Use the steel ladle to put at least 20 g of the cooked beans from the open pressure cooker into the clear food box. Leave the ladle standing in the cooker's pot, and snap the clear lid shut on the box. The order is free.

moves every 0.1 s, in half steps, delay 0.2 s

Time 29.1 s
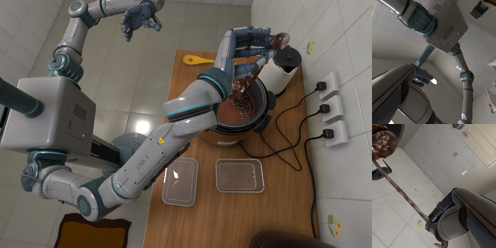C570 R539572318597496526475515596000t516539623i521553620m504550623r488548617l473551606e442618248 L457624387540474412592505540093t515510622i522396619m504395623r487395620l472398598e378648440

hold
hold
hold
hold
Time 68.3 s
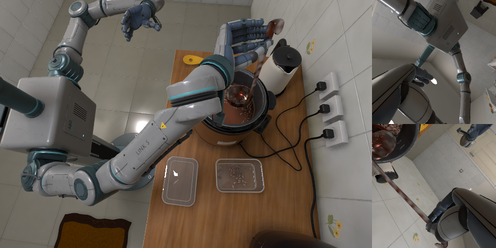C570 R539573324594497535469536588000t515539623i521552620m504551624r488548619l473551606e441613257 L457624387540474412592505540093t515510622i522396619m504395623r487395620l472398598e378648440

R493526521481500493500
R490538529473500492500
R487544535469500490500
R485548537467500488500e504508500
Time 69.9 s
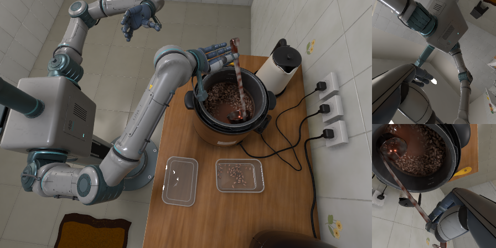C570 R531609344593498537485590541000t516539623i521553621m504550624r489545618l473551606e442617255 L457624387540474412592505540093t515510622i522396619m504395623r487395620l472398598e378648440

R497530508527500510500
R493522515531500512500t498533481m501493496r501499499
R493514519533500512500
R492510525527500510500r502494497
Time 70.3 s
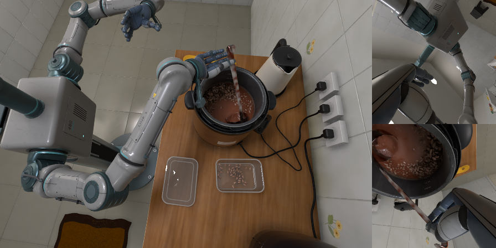C570 R531616345593498537481583553000t515539623i521552620m503551625r487548619l473551606e444622252 L457624387540475412592504540093t515510622i522396619m504395623r487395620l472398598e378648440

R490506529523500508500t500534481i499480490r502491496
R488502533519498507500
R488498533516498505500
R490498529514500505500t502536480i499483491r502488495
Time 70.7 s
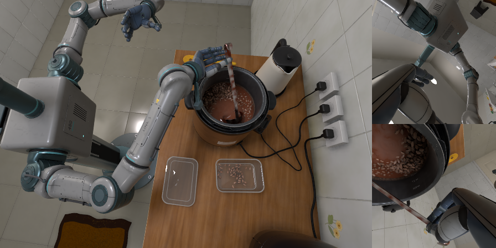C570 R529619351593497536475568569000t513537623i520549619m503552625r487552620l473551606e446627252 L457624386540475412592505540093t515510622i522396619m504395623r487395620l472398598e378648440

R492500523510500503500
R495500512506500502500
Rt503537480i499485492r502486493
hold
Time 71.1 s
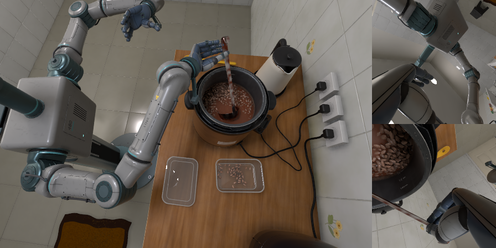C570 R527618356593497536473561575000t512536623i521547619m503552625r488553621l473551606e447629254 L457624387540474412592505540093t515510622i522396619m504395623r487395620l472398598e378648440

hold
Rt504537479
hold
hold
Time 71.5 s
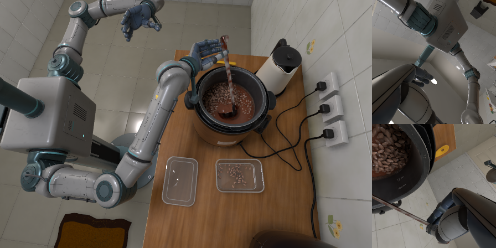C570 R527618356593497536473561575000t512536623i520547618m503552624r487553620l473551606e447629254 L457624387540474412592504540093t515510622i522396619m504395623r487395620l472398598e378648440

Rt505538479i499486493
hold
hold
hold
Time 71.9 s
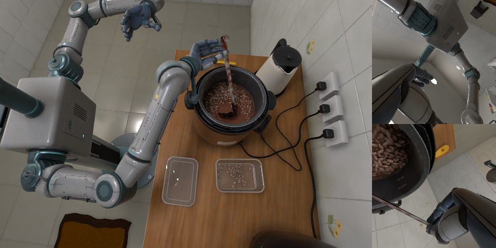C570 R527618356593497536473561575000t512536623i521547618m503552624r487552620l473551606e447629254 L457624387540474412592504540093t515510622i522396619m504395623r487395620l472398598e378648440

hold
hold
Rt506538479i499487493m501492497
hold
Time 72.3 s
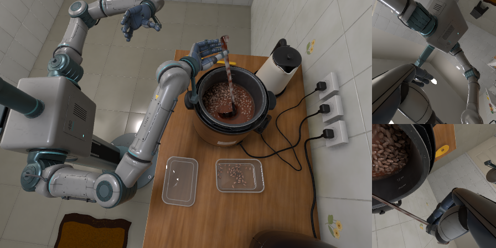C570 R527618356593497536473561575000t512536623i521547618m503552624r487552620l473551606e447629254 L457624387540474412592504540093t515510622i522396619m504395623r487395620l472398598e378648440

hold
hold
hold
hold
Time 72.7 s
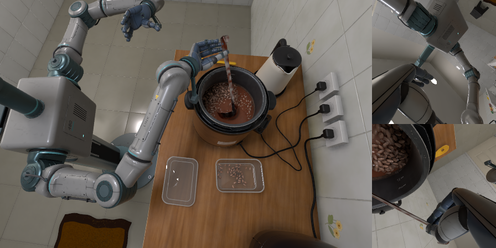C570 R527618356593497536473561575000t513536623i520547618m503552625r487552620l473551606e447629254 L457624387540474412592504540093t515510622i522396619m504395623r487395620l472398598e378648440

Rt507538479i500488494m501492496r503487493
hold
hold
Rt507538478r500489494
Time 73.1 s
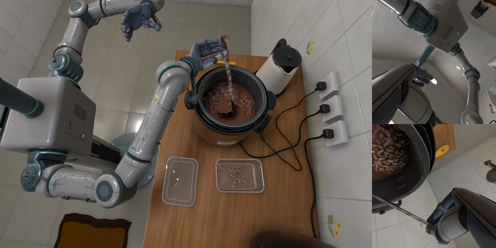C570 R527618356593497536473561575000t513536624i520547618m503552625r489552620l473551606e447629254 L457624387540474412592504540093t515510622i522396619m504395623r487395620l472398598e378648440

hold
hold
hold
hold
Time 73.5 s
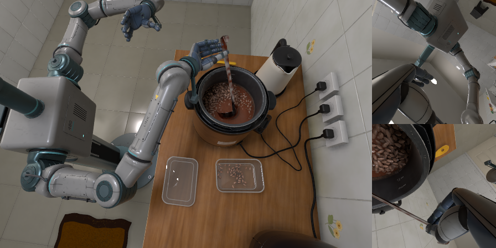C570 R527618356593497536473561575000t513536623i519547618m503552625r488552619l473551606e447629254 L457624387540474412592504540093t515510622i522396619m504395623r487395620l472398598e378648440

hold
hold
hold
hold
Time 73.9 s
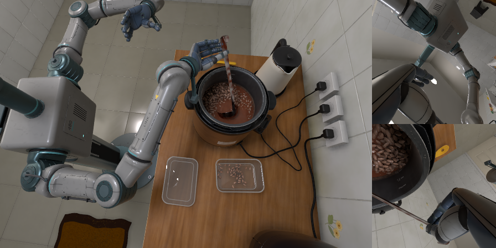C570 R527618356593497536473561575000t513536623i519547618m503552625r487552619l473551606e447629254 L457624387540474412592504540093t515510622i522396619m504395623r487395620l472398598e378648440

Rt509538478i501489494
hold
hold
hold
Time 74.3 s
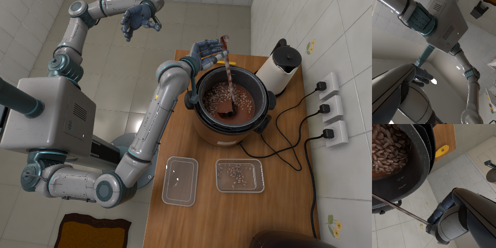C570 R527618356593497536473561575000t513536623i519547618m503552625r487552619l473551606e447629254 L457624387540474412592504540093t515510622i522396619m504395623r487395620l472398598e378648440

hold
hold
Ri501490495m501491495
hold
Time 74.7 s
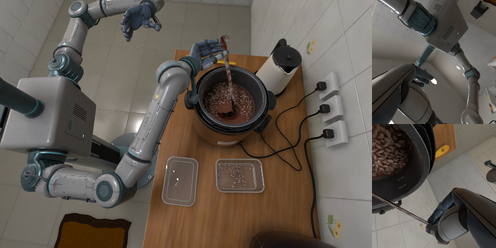C570 R527618356593497536473561575000t513536623i519547618m503552625r487552619l473551606e447629254 L457624387540474412592504540093t515510622i522396619m504395623r487395620l472398598e378648440

hold
hold
hold
hold
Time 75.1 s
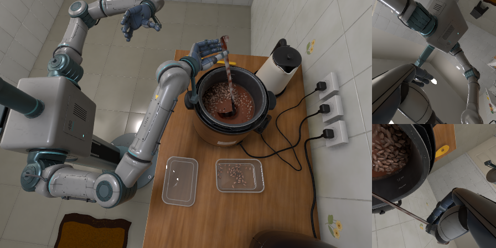C570 R527618356593497536473561575000t513536623i521547618m502552624r487552619l473551606e447629254 L457624387540474412592504540093t515510622i522396619m504395623r487395620l472398598e378648440

hold
hold
hold
hold
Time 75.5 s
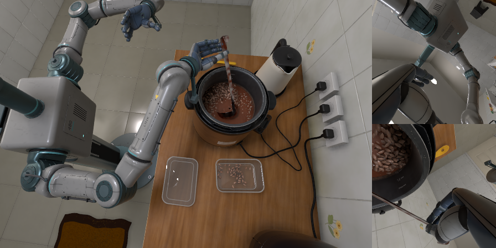C570 R527618356593497536473561575000t513536623i521547618m502552624r487552619l473551606e447629254 L457624387540474412592504540093t515510622i522396619m504395623r487395620l472398598e378648440

Rt510538477m502490495r502489494
hold
hold
hold
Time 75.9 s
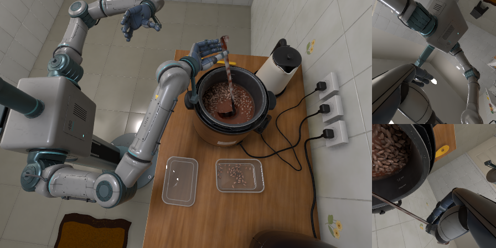C570 R527618356593497536473561575000t514536623i521547618m502552624r488552619l473551606e447629254 L457624387540474412592504540093t515510622i522396619m504395623r487395620l472398598e378648440

hold
hold
hold
hold
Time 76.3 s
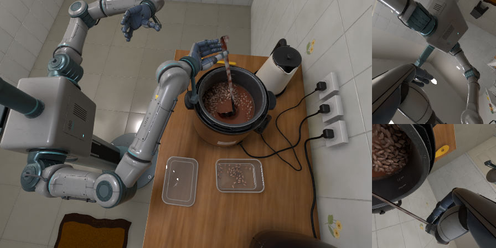C570 R527618356593497536473561575000t514536623i521547618m502552624r488552618l473551606e447629254 L457624387540474412592504540093t515510622i522396619m504395623r487395620l472398598e378648440

hold
hold
hold
hold
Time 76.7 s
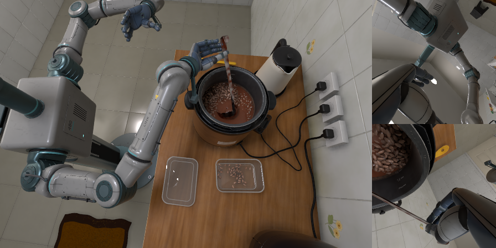C570 R527618356593497536473561575000t514536623i521547618m502552624r488552618l473551606e447629254 L457624387540474412592504540093t515510622i522396619m504395623r487395620l472398598e378648440

hold
hold
hold
Rt510539478m502489495
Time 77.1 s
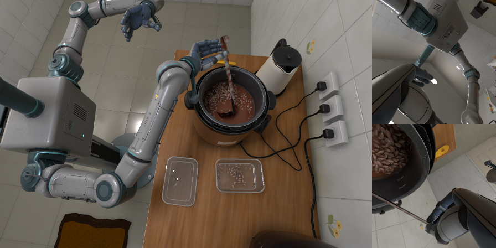C570 R527618356593497536473561575000t514536623i521547618m502552624r488552618l473551606e447629254 L457624387540474412592504540093t515510622i522396619m504395623r487395620l472398598e378648440

hold
hold
Rt511539477i498491496m503488494
hold
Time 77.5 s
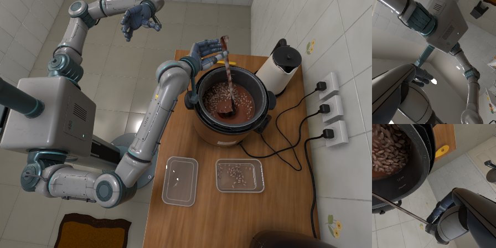C570 R527618356593497536473561575000t514536623i521547618m502551624r488551618l473551606e447629254 L457624387540474412592504540093t515510622i522396619m504395623r487395620l472398598e378648440

Ri498490495m504487493
Ri495489494
hold
Ri499493496r501490495
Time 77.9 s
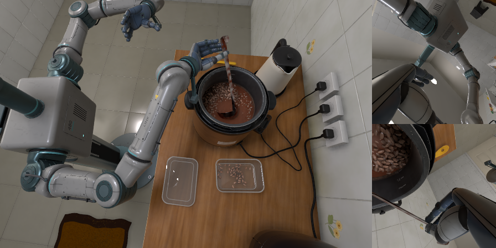C570 R527618356593497536473561575000t514536623i522547618m501551624r488551618l473551606e447629254 L457624387540474412592504540093t515510622i522396619m504395623r487395620l472398598e378648440

hold
hold
Ri502496499
hold
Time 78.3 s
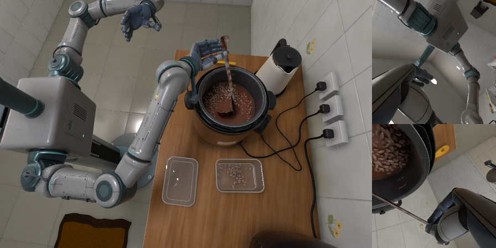C570 R527618356593497536473561575000t514536623i518547618m502551624r487551618l473551606e447629254 L457624387540474412592504540093t515510622i522396619m504395623r487395620l472398598e378648440

hold
Ri500493497m504486493r502491495
hold
hold
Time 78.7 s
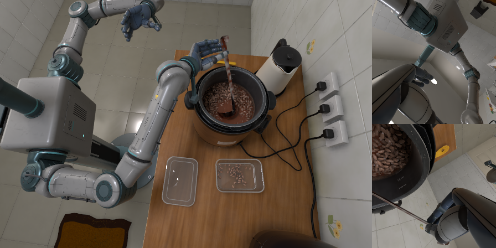C570 R527618356593497536473561575000t514536623i520547619m502551624r487551618l473551606e447628254 L457624387540474412592504540093t515510622i522396619m504395623r487395620l472398598e378648440

hold
Ri501495497
hold
hold
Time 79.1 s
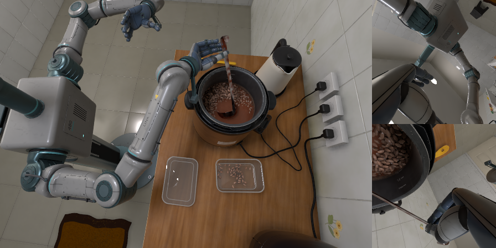C570 R527618356593497536473561575000t514536623i519547618m502551624r487551618l473551606e447629254 L457624387540474412592504540093t515510622i522396619m504395623r487395620l472398598e378648440

hold
Ri500493498m503486492
hold
hold
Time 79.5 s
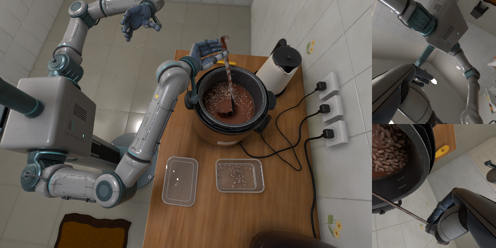C570 R527618356593497536473561575000t514536623i520548618m502551624r487551618l473551606e447629254 L457624387540474412592504540093t515510622i522396619m504395623r487395620l472398598e378648440

Ri499492496m500491495r502492496
Rt509540476m499492496
Ri500493497
Ri502496498m501489494r500491495
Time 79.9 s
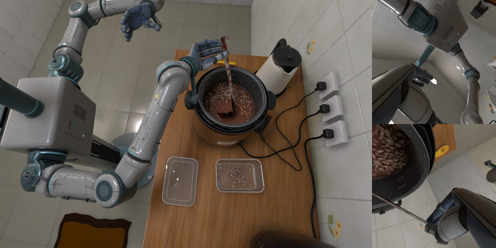C570 R527618356593497536473561575000t515536623i519548619m505551624r488551618l473551606e447629254 L457624387540474412592504540093t515510622i522396619m504395623r487395620l472398598e378648440

hold
Rt509539477i500492496
Rm498492497r502492496
Rm497494498
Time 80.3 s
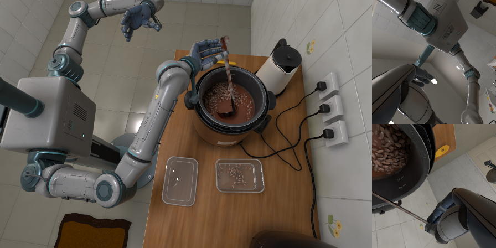C570 R527618356593497536473561575000t516537623i521548619m507552624r487552618l473551606e447629254 L457624387540474412592504540093t515510622i522396619m504395623r487395620l472398598e378648440

R498500504i498491496m498493497
R497498510m500488494
R493496517i499491496m501487493
R490494525i501494498
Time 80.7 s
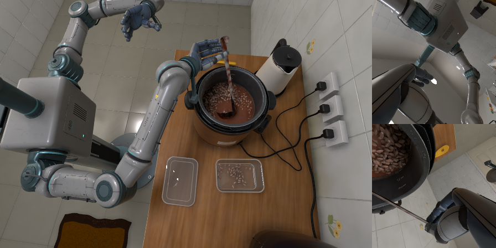C570 R527618357593497536473561575000t515537623i520548619m504553625r488552618l473551606e447628255 L457624387540475412592504540093t515510622i522396619m504395623r487395620l472398598e378648440

R490494531
R488494531i499492496m499490495
R490492529
R490488527504500502500i500493497
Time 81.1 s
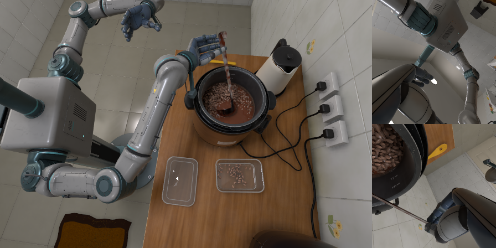C570 R525617362593497536473561575000t516537623i520548619m507552625r488553618l473551606e447627259 L457624387540474412592504540093t515510622i522396619m504395623r487395620l472398598e378648440

R492482523506500504500m499488494
R491478521508500503500
R495478512508500503500m501487493
R500478496512500503500m503484491
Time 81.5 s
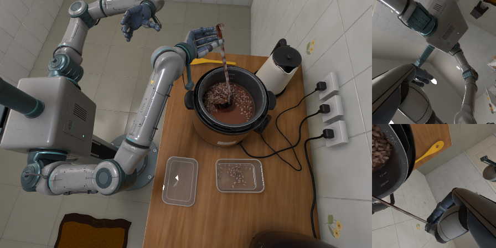C570 R523614367593497536473559576000t515537623i521548619m503553625r488553618l473551606e446625263 L457624387540475412592505540093t515510622i522396619m504395623r487395620l472398598e378648440

R505476484514500505500m502485492
R508476477517500507500m497491496r501491495
R508474477516500505500m500488494
R508476477514500505500m501486493
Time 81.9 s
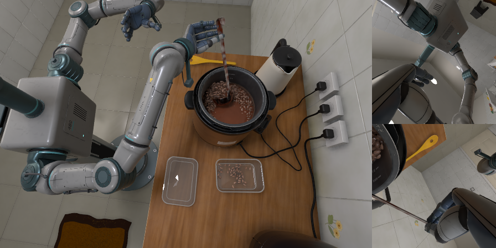C570 R523609366593497536471552580000t516537623i521548619m504552624r488553618l473551606e447626261 L457624387540475412592505540093t515510622i522396619m504395623r487395620l472398598e378648440

R506474477514500505500
R508476475516500505500m498490495r501493496
R510478473516500505500
R510484471514500505500
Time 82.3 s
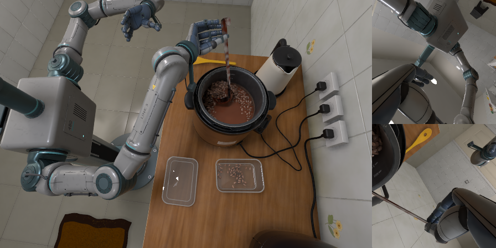C570 R525604360593497536469543585000t516537623i521548619m506552624r488552617l473551606e447627258 L457624387540474412592505540093t515510622i522396619m504395623r487395620l472398598e378648440

R510484471512502505500t507538477i499492496m499488494r501494497
R510486471512502505500
R510484471514500505500
R510486469514500505500
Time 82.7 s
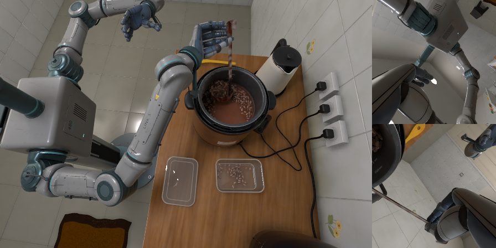C570 R528600354594497535468533589000t517538623i520550619m507552625r488552617l473551606e447629254 L457624387540475412592505540093t515510622i522396619m504395623r487395620l472398598e378648440

R512484469512500503500
R510486469512500503500
R510486469512500505500r501496498
R510484469512500505500
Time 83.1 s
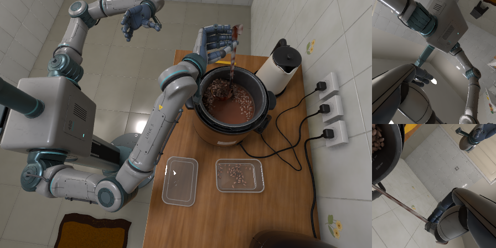C570 R530597347594496535467524591000t517538623i519550619m507552625r488551616l473551606e447631251 L457624387540475412592505540093t515510622i522396619m504395623r487395620l472398598e378648440

R512484469512500503500
R512482467510500503500
R511480465510500503500
R511478463510500503500t505536478i500489495m498487493r500497499
